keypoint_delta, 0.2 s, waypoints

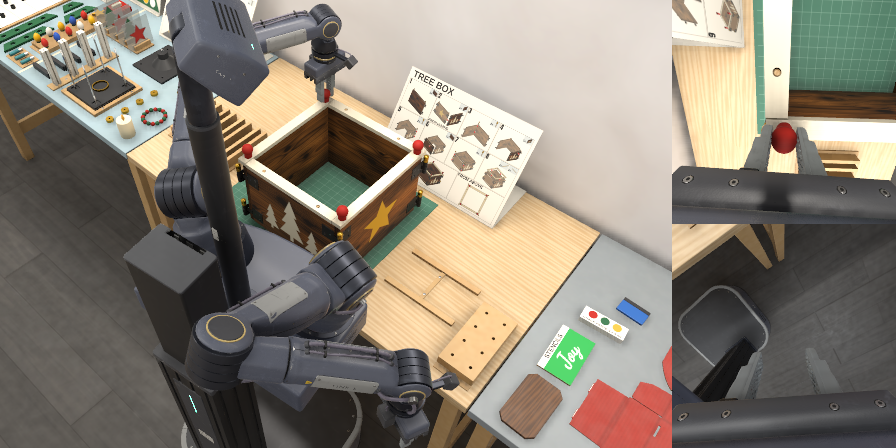R 129 1148 454, 0 100 0, 41 0 -91, 49. L -21 1056 1355, 0 100 1, -70 1 -72, 26. Base. Camera 1313, 1 77 64, 100 -1 0

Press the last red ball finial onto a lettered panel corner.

R501499501499501499500501500 L500503499518500518482500481 B500500501
